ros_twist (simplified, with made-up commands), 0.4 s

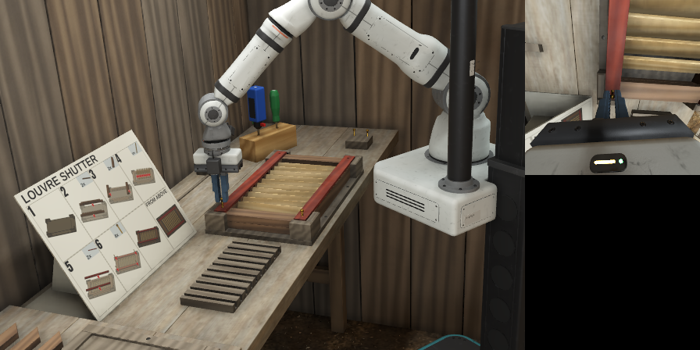R 351 521 87, 0 0 -100, -72 -69 0, 8. Base. Camera -1087 1289 769, 79 -49 -36, -55 -83 -7

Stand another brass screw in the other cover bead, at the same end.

twist: {linear: {x: -0.001, y: 0.000, z: -0.021}, angular: {x: 0.00, y: 0.00, z: 0.00}}
gripper: {position: 0.000}
cmd_vel: {linear: {x: 0.000, y: 0.000}, angular: {z: 0.000}}
